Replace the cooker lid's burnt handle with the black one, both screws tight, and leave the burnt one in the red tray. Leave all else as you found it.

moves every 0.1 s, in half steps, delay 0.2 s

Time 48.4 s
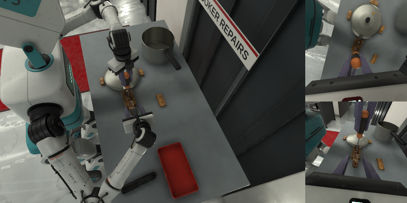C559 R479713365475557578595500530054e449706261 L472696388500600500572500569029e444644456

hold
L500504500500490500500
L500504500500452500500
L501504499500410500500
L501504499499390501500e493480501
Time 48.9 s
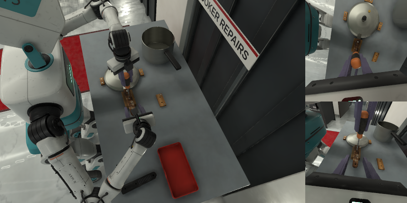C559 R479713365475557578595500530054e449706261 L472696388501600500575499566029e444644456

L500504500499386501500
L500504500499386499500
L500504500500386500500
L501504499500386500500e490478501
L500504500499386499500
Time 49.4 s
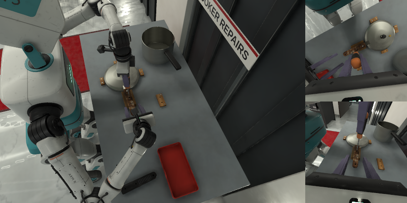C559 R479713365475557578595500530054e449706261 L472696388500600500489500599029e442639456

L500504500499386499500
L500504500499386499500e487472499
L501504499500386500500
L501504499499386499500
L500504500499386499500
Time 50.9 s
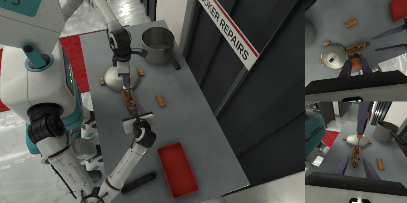C559 R479713365475557578595500530054e449706261 L472696388500600500514500401029e431617450

L500504500500386500500
L500504500500386500500e473466467
L500504500500386500500
L500504500500386500500
L500502500500392500500
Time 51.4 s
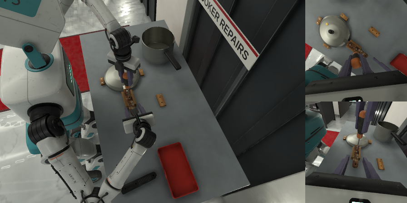C559 R479713365475557578595500530054e449706261 L472696388500600500593500464029e425608443

L500492500500432500500
L500480500500482500500
L500480503500542500500
L497492508500590500500
L497500514500608500500
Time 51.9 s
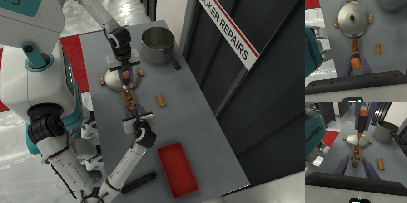C559 R479713364475557578595500530054e449706261 L472694388500600500595500533029e419603436

L496500518500610500500
L493500524500610500500
L491500525500610500500e510526547
L491500525500610500500e508526542
L491500525501612501500
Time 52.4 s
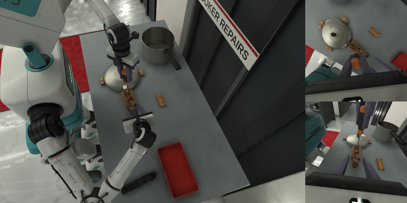C559 R479713365475557578595500530054e449706261 L471693392500600500581500441029e424609449

L493500524501612501500
L494500520500610500500
L496500513500610500500
L497500508500612500500e513528521
L499500504500612500500e513526516
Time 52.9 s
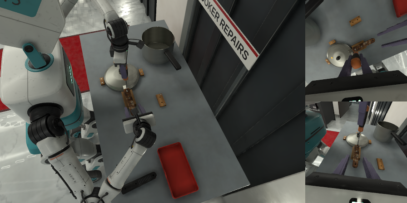C559 R479713365475557578595500530054e449706261 L469693399500600500488500401029e427618461

L499500501500610500500
L500500500500610500500
L501500499501612501500
L499500499501612501500e514526503
L499500499500604500500
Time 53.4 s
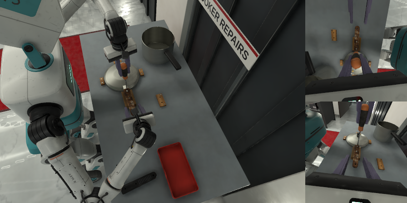C559 R479713365475557578595500530054e449706261 L468693400501600500408500461029e431627465

L500500500500564500500
L500500500500522500500
hold
hold
hold
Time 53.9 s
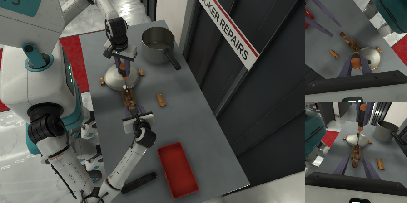C559 R479713365475557578595500530054e449706261 L468693400500600500405500531029e434632466

L500500500500548500500
L500500500500594500500
L500500500501610501500e510522501
L500500500501612501500
L500498500500612500500
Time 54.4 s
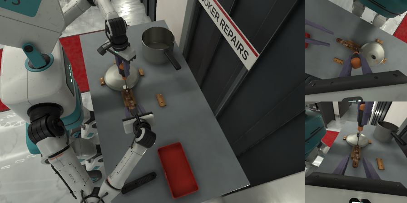C559 R479713365475557578595500530054e449706261 L468693400500600500429500570029e435635467

L500500500500610500500
L500500500500610500500e508520500
L500502500500612500500e501502499
L499508501501612501500e499498501
L500514500500602500500e504512501
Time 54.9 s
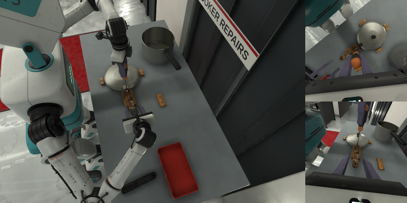C559 R479713365475557578595500530054e449706261 L468693400500600500526500597029e438641467

L500520500500564500500e506518503
L500520500
L500512500500504500500
hold
hold
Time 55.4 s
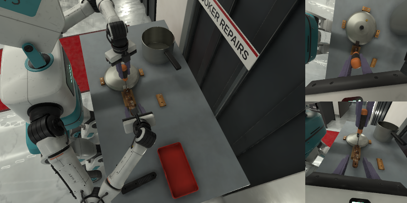C559 R479713365475557578595500530054e449706261 L468696400500600500576500565029e439643467

L500506500500450500500
L500506500500402500500
L500506500500386500500
L500506500500386500500e490478501
L500506500500384500500
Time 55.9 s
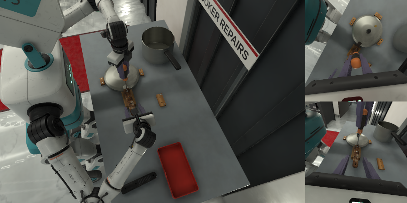C559 R479713365475557578595500530054e449706261 L468696400500600500540500591029e438642467

L500506500500384500500e489474500
L500504500500384500500
L500504500500384500500
L501504499500384500500e487472496
L501504499500384500500
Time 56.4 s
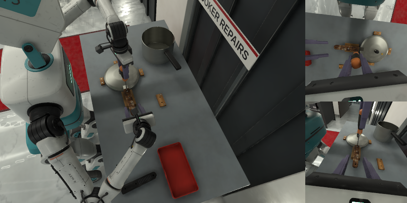C559 R479713365475557578595500530054e449706261 L468697400500600500438500579029e435635467

L500504500499384499500
L500504500499386499500e484470496
L500504500499386499500
L501504499500384500500
L501504499500384500500e483468486
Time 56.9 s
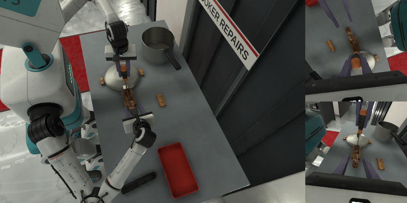C559 R479713365475557578595500530054e449706261 L468697400500600500401500483029e432628465

L501504499500384500500
L500504500500386497500
L500504500500386497500
L500504500500384500500e479462479
L501504499500384500500
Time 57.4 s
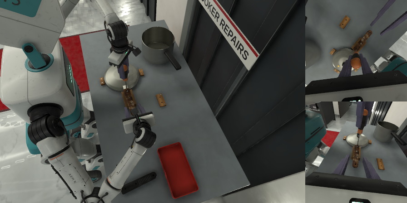C559 R479713365475557578595500530054e449706261 L468696400500600500468500405029e427619462

L501504499501384499500
L500502500501392499500
L501490501500432500500
L501480501500484500500
L500482500500546500500
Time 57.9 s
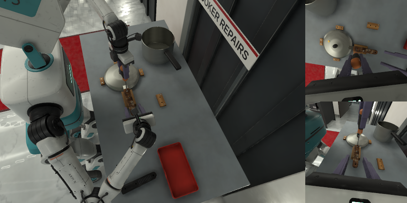C559 R479713364475557578595500530054e449706261 L468696400500600500564500423029e422610456

L499494499500594500500e514524520
L503500500500614500500
L503500500500618500500
L500500500500618500500
L500500500500616500500e518530518
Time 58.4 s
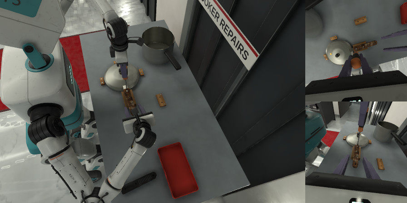C559 R479713365475557578595500530054e449706261 L468694400500600500514500401029e424614459

L500500500500616500500
L499500499500618500500
L500500500499618501500e517532511
L500500500499618501500
L500500500500618500500
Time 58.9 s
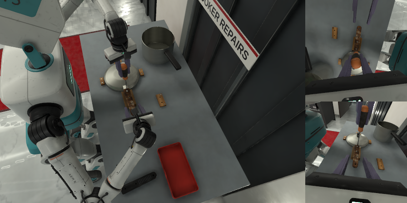C559 R479713365475557578595500530054e449706261 L468694400500600500411500454029e429623464

L500500500500618500500
L499500499500618500500e514526503
L499500499500618500500
L500498500500618500500
L500500500500618500500e511524500
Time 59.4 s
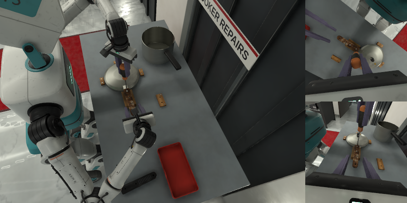C559 R479713365475557578595500530054e449706261 L468694400500600500420500560029e434632466

L500500500500618500500
L499500499501618499500
L500504500501618499500
L500506500500614500500e508520500
L500504500501596501500
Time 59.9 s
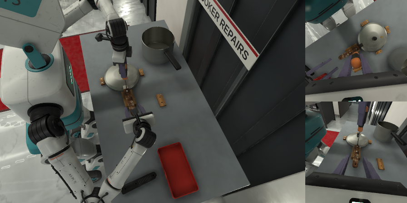C559 R479713365475557578595500530054e449706261 L468694400500600500519500598029e437639467

L499500501500574500500
L500500500500542500500
L500500500
hold
L500498500500500500500
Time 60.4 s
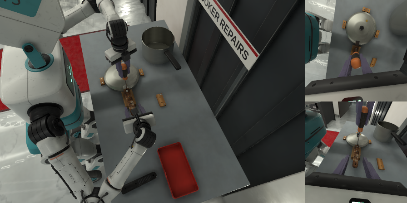C559 R479713365475557578595500530054e449706261 L468695400500600500576500565029e439644467

hold
L500502500
L500510500
L500516500500492500500
L500512500500452500500
L500504500500410500500
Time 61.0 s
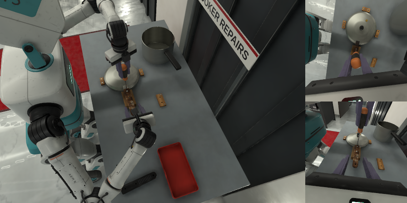C559 R479713365475557578595500530054e449706261 L468696400500600500576500565029e439644467

L500504500500390500500
L500504500500386500500e489476503
L500504500500386500500
L500504500499386501500
L500504500499386501500
